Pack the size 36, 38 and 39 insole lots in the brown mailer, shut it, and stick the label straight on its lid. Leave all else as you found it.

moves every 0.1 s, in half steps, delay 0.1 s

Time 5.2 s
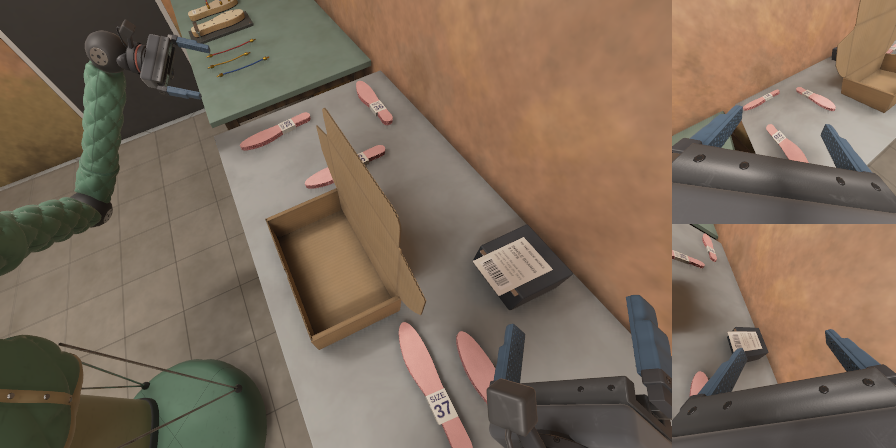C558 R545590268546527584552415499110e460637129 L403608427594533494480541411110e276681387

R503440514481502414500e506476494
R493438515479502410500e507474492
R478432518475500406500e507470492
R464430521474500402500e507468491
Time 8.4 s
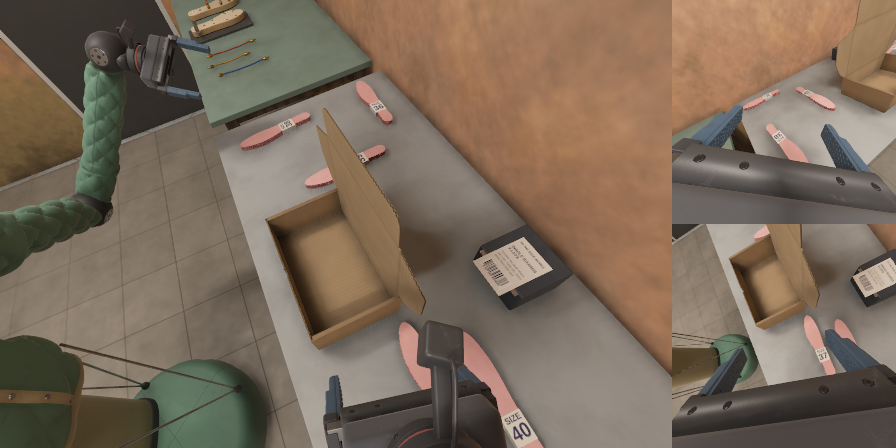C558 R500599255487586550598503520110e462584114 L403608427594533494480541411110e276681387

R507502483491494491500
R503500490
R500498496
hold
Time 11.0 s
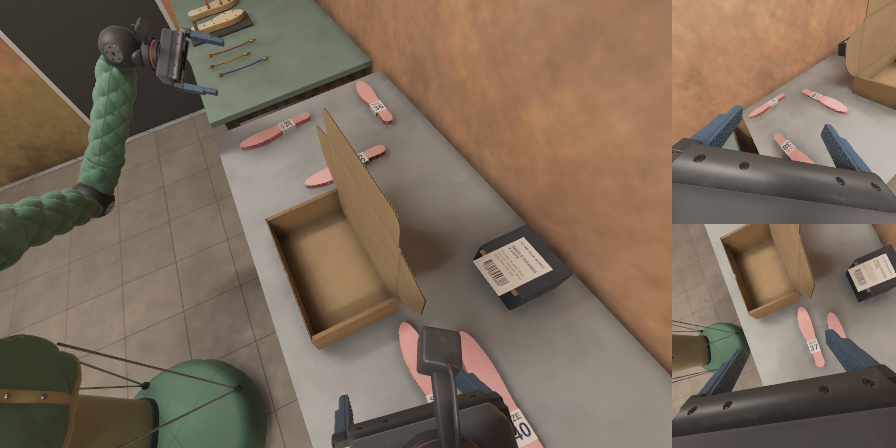C558 R501599252489588546597501523110e461582114 L416606427594533498479552417110e281675394

L548488496518500501500
L551488494518500499500
L553486492520500500500
L555488492522502500500e521462540
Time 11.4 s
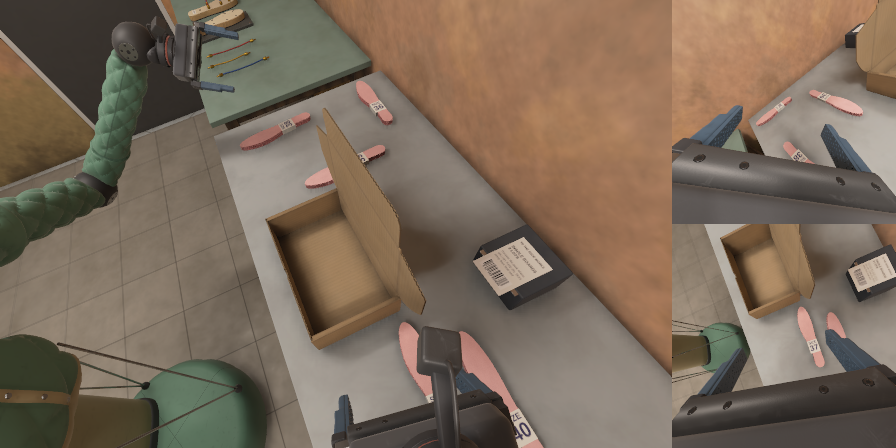C558 R501599252489588546597501523110e461582114 L425605427594534501479561424110e284671399

L559486491524502500500
L561488491524502500500
L559486489526502498500
L561486487530502498500e525448538
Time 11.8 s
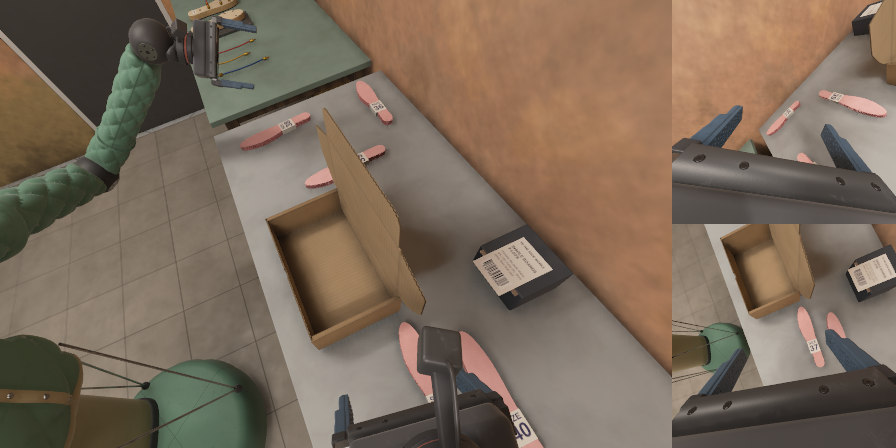C558 R501599252489588546597501523110e461583114 L440603425594533507478575438110e290661408

L559486485532502499500e523444538
L561488485534502499500e525442538
L561488485534504499500e525440538
L559488485538504499500e527436538
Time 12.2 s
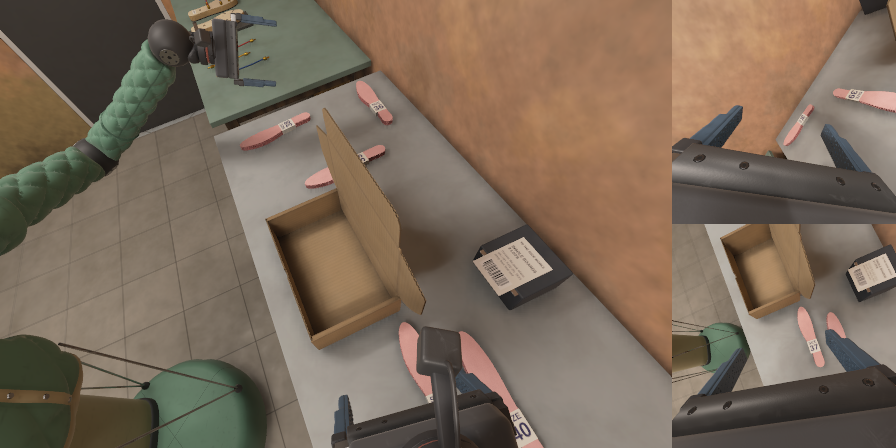C558 R501599252489588546597501523110e461583114 L452601423594531512477587455110e293653414

L555490484540504497500e525434534
L556490482542506497500e523430534
L554492482544508497500e524424532
L549494484544510497500e522420532
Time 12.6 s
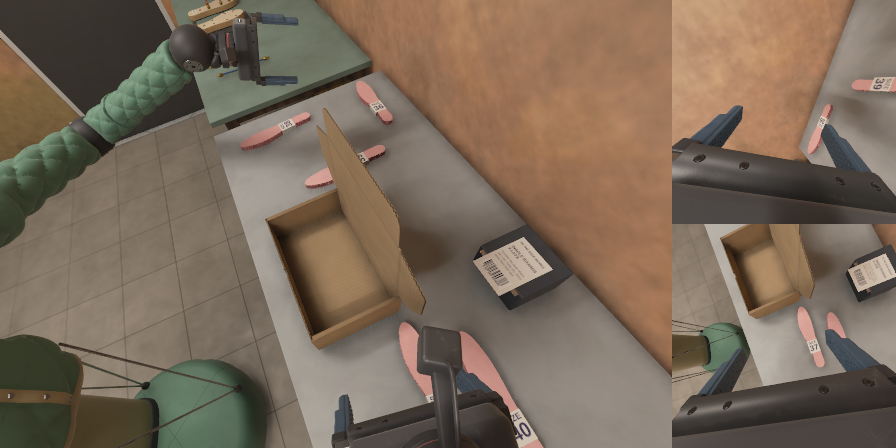C558 R501599252489588546597501523110e461583114 L465600420595525517477596484110e297640421

L543498483546510500500e518420529
L539500483548510500500e518416527
L533502485550512500500e516412523
L527508486550514500500e510408521
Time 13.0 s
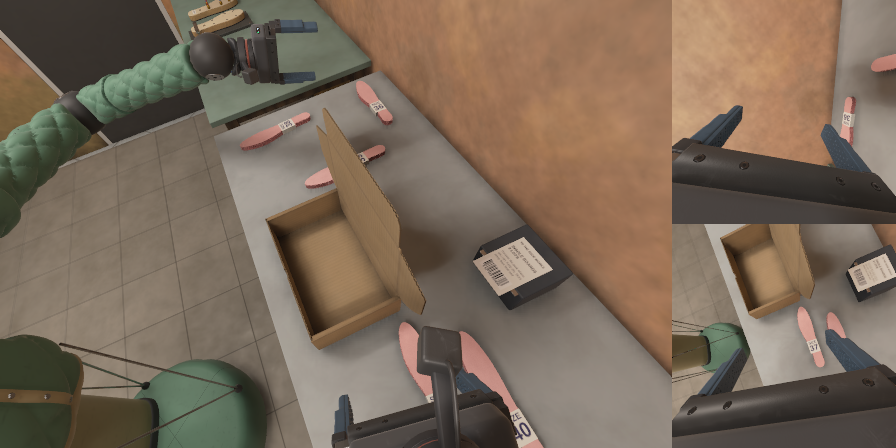C558 R501599252489588546597501523110e461583114 L475600417597519517478596519110e301624426

L521514490552516502500e513408517
L515518493554518504500e507408515
L506520496556520504500e505410510
L498520502558522505500e501404508
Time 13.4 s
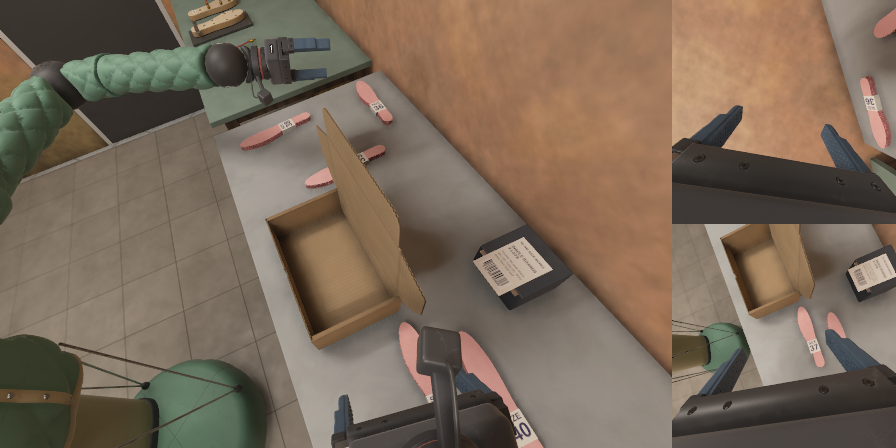C558 R501599252489588546597501523110e461582114 L480604415598515512481580556110e301605430

L490514503560530501500
L486496503555536494500
L484488495545540490500
L485474491537542487500
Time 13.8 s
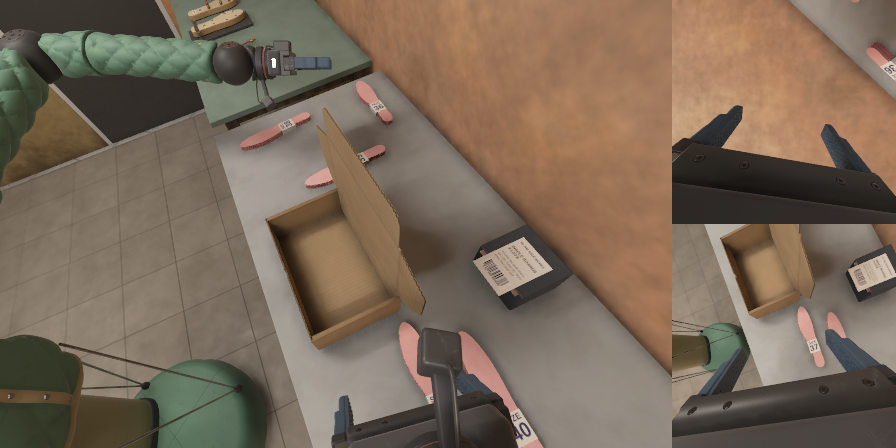C558 R501599252489588546597501523110e461583114 L481606416599512495498551586110e301587431

L481466484533542485500
L475466480536542481500
L470466472544544477500
L465478465552544478500
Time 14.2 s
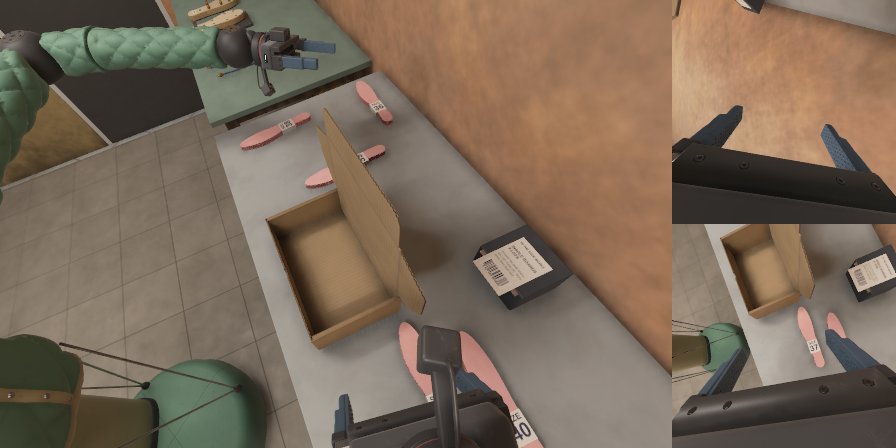C558 R501599252489588546597501523110e461583114 L479599413594505468530525592110e300587431

L465492463558540480500
L467502463560534483500
L469508465555526486500
L468512469553522488500
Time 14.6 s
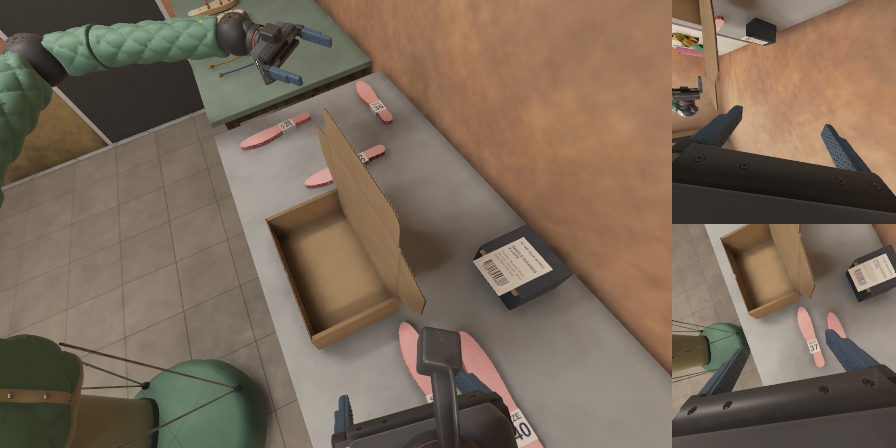C558 R501599252489588546597501523110e461583114 L474599406583511446555482582110e301589431

L468514473551520490500
L470516478551518492500e504514502
Re507506511 L470518480551518492500e500518500
L467520485549518492500
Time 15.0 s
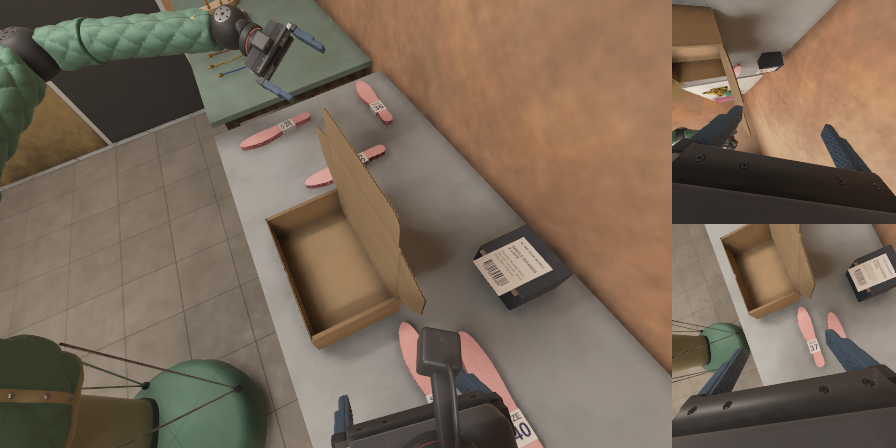C558 R501599252489588546597501523110e461583114 L469603401577527442563451560110e300585430

L469518492547518492500
L468520495547518494500
L468522499549518494500
L467522505546516496500e498520502
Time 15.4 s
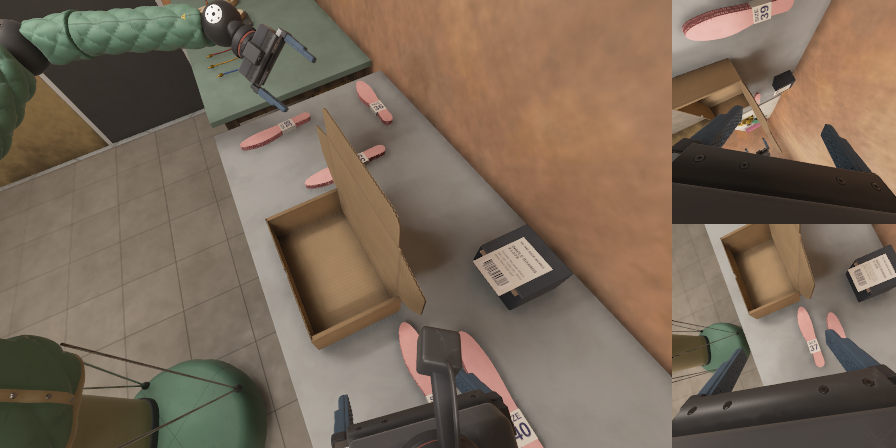C558 R501599252489588546597501523110e461583114 L463608400571543444566431531110e297580430

L469522510544516495500
L469522512548518496500
L469522516548518496500e498530504
Re507500509 L471518518542516497500e498548504
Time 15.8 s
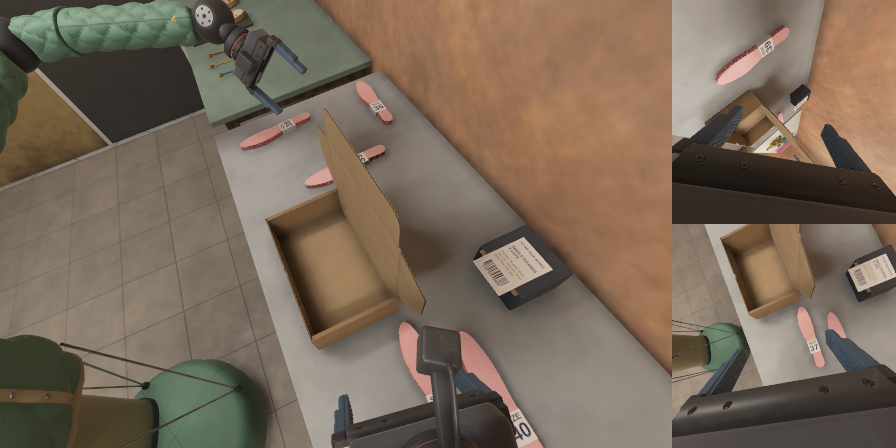C558 R501599252489588546597501523110e461583114 L457613402567558453565424500110e294578429

L468520524546518498500e498546504
L464528529554520498500e494536502
L461528535560522499500e492528501
L461522537558520501500e492518499
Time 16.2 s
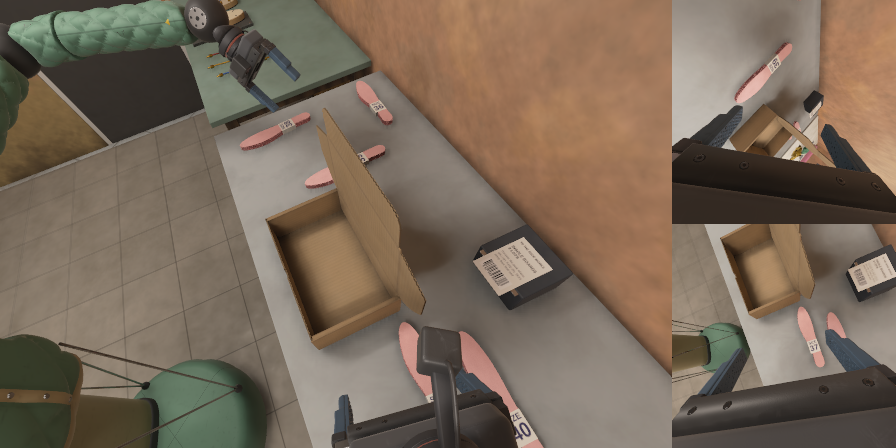C558 R501599252489588546597501523110e461582114 L453616406564567461563426477110e291581429

L465516535550518502500e496510500
L472512530538514501500e500508500
L476508528534512501500e502508500
L478506530534510503500e500512502
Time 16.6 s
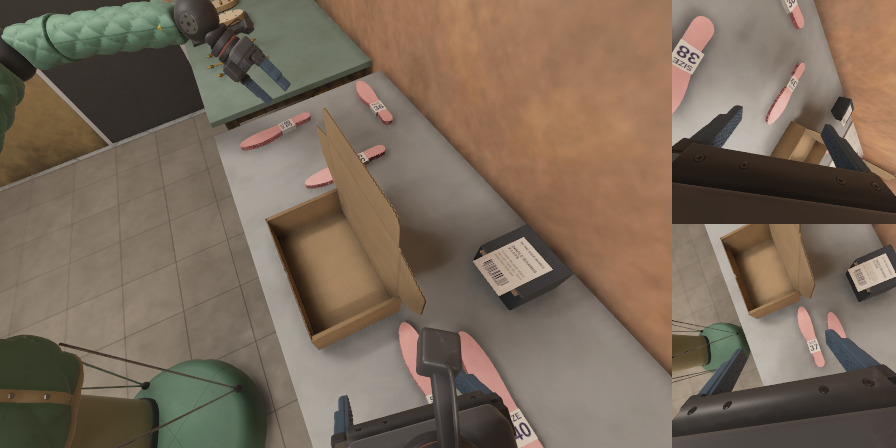C558 R501599252489588546597501523110e461583114 L447620413560577478559439447110e287582428

L478506528532510503500e500514502
L478502526530510502500e502508500
L478502526528508502500e502506500
L480502526526508504500e502512502
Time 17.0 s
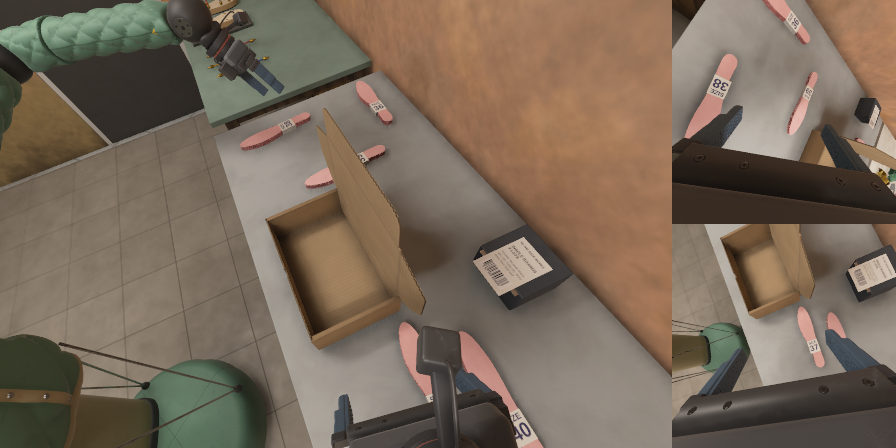C558 R501599252489588546597501523110e461582114 L442622420557582492555454430110e284583427

L480498526526508504500e502512502
L482498525524506504500e502510502
L482498523524506502500e502506500
L482498521522506504500e504504500
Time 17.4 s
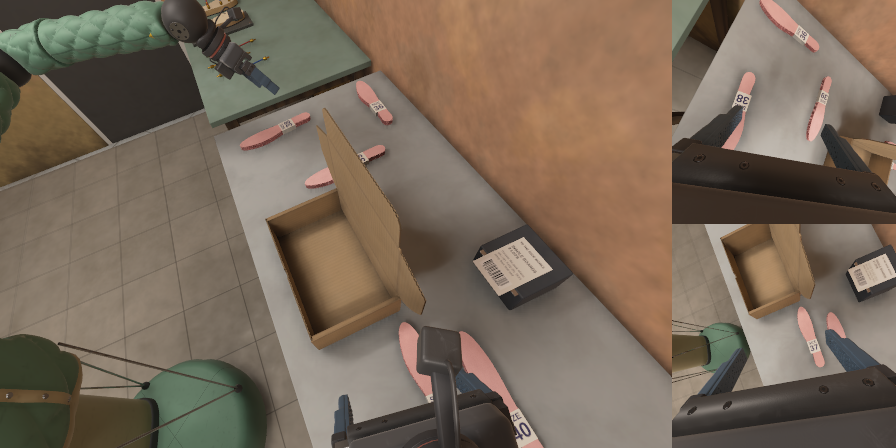C558 R501599252489588546597501523110e461582114 L438622426555583505552471420110e281584426

L482498519520506504500e504510502
L487496517518504503500
L489494517518504501500
L487498517516504503500
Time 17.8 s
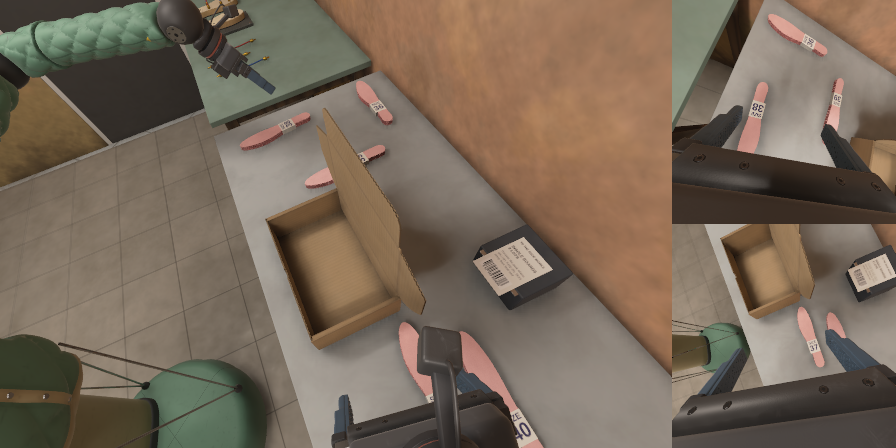C558 R501599252489588546597501523110e461582114 L435623431553584515549483415110e279585426

L487494515516504503500e506508502
L489494511514502503500e510510503
L491494511512502501500e510510503
L491496509510502503500e510506503
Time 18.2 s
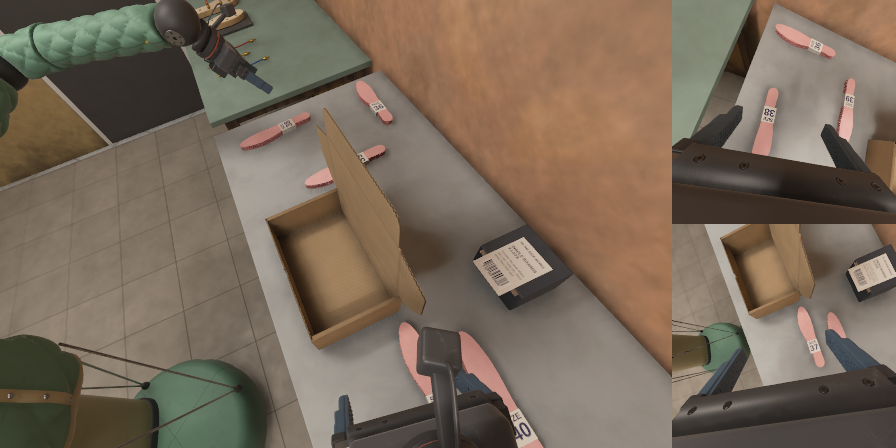C558 R501599252489588546597501523110e461583114 L433622434552583522548493412110e278586426

L491494507508502503500e508508505
L492494505508502501500
L494494504506502500500
L494498502504502500500
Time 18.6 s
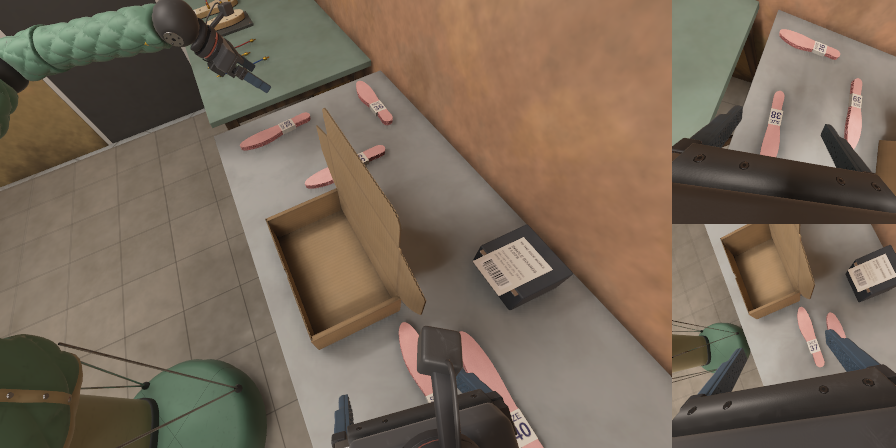C558 R501599252489588546597501523110e461582114 L432622436551582525546498411110e277587425

L498494502504500500500
hold
L498496498
hold
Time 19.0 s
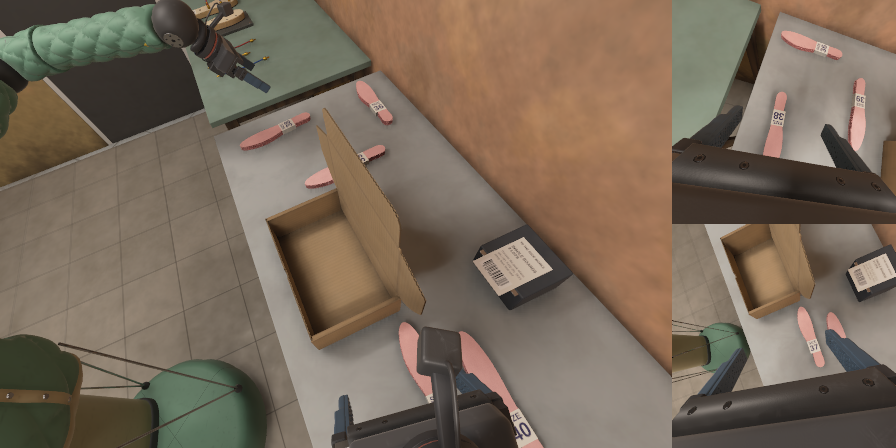C558 R501599252489588546597501523110e461582114 L432622436551582527546500411110e277587425

hold
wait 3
L496492496
hold
hold
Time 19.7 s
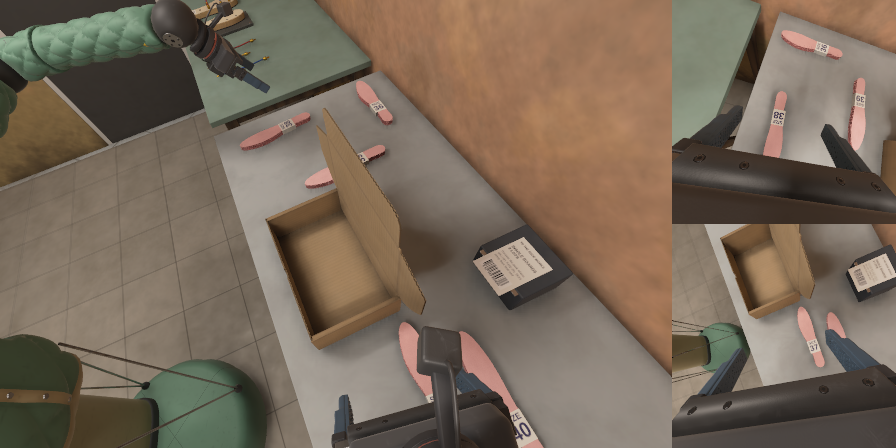C558 R501599252489588546597501523110e461582114 L431621436551582527546500411110e277587425

hold
L496510496500500500460
L494530496500502500460
L492556495500502500460
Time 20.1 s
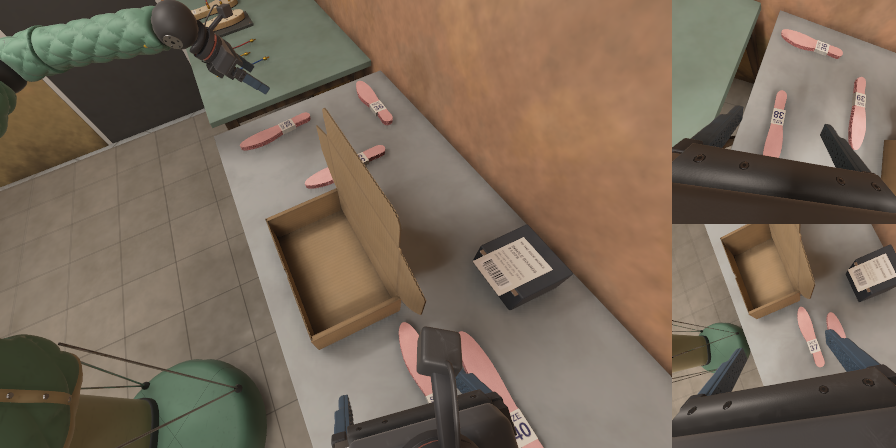C558 R501599252489588546597501523110e461582114 L431623436551582526546500411098e277587425

L490578495500500500473
L496590496
L502588498e519510508
L504566500e521512508
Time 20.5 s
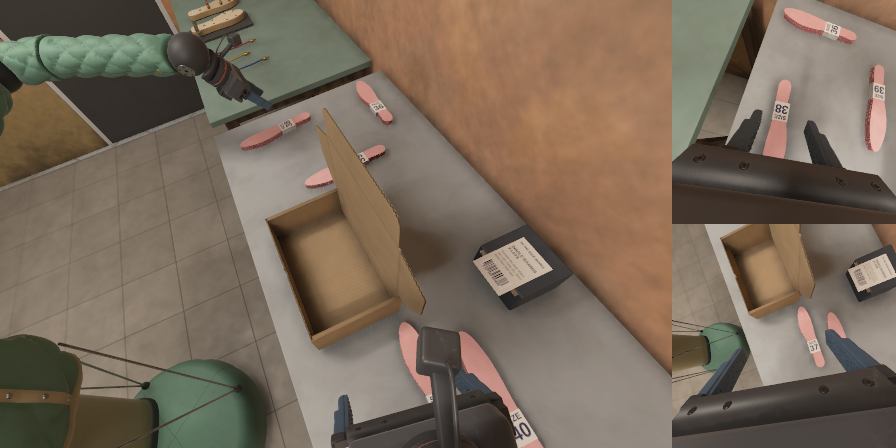C558 R501599252489588546597501523110e461582114 L431643435551582526546500411060e276587425

L504542502
L502516500
hold
hold
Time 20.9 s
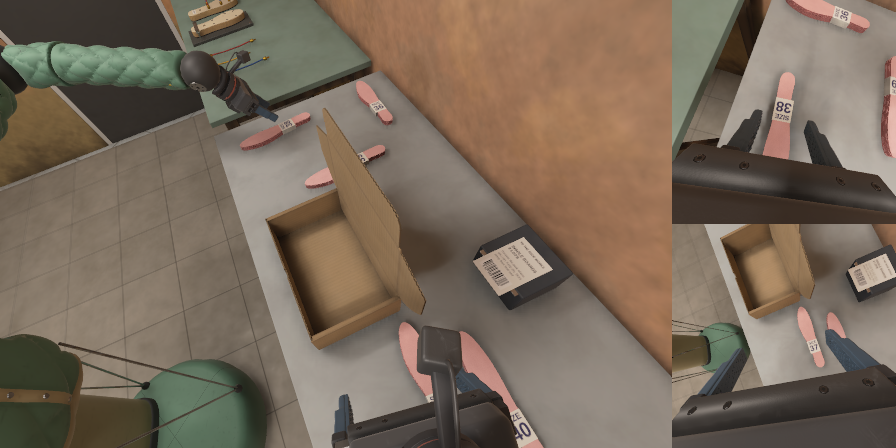C558 R501599252489588546597501523110e461582114 L431649436551582526546500411060e277587425

hold
L502504500
L508516503
R498498498 L514532505
L519542508
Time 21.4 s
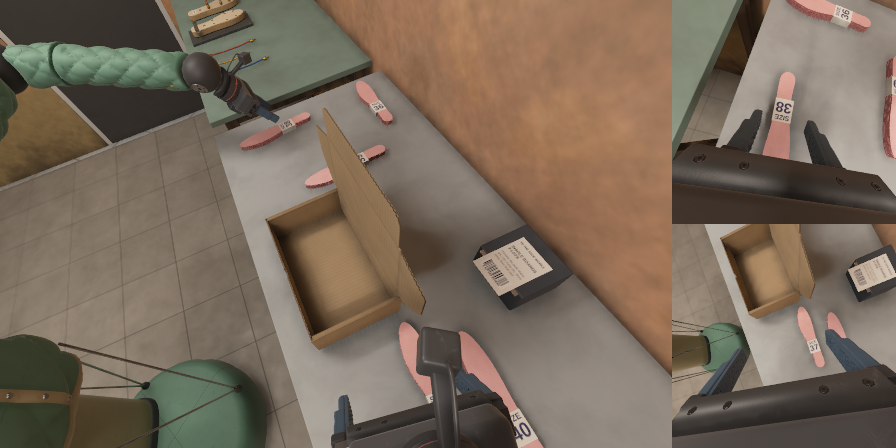C558 R501599252489588546597501523110e461582114 L432651436551582526546500411060e278588426

L521544510
L519544510
L513536507
L510524503
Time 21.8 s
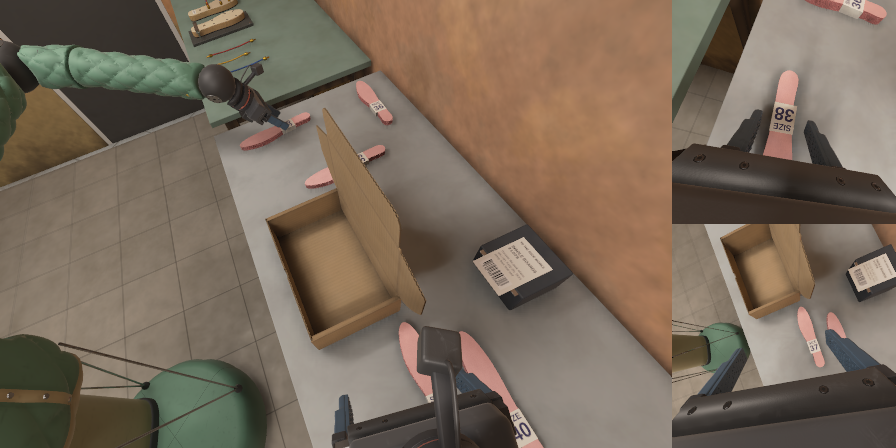C558 R501599252489588546597501523110e461582114 L437662439551582526546500411060e285589428

L506516500
L504508500
L502502500
hold
